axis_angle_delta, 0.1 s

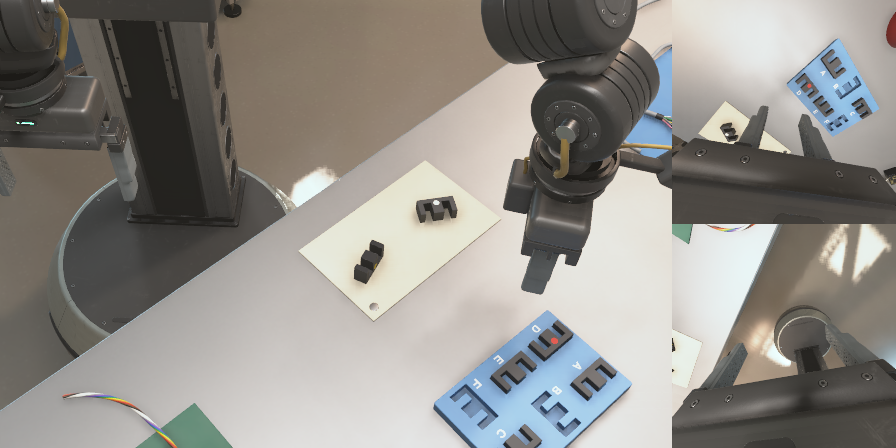R 449 84 977, 0 0 -100, 0 -100 0, 110. L 493 538 945, -1 0 -100, 98 -22 0, 44. Camera 939 370 1567, -61 -3 -79, -5 100 0

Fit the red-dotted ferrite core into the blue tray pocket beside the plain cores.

right position: 0.0 0.0 0.0
left position: 2.0 1.1 -1.8; rotation: 0.00 -0.01 -1.00 19.3
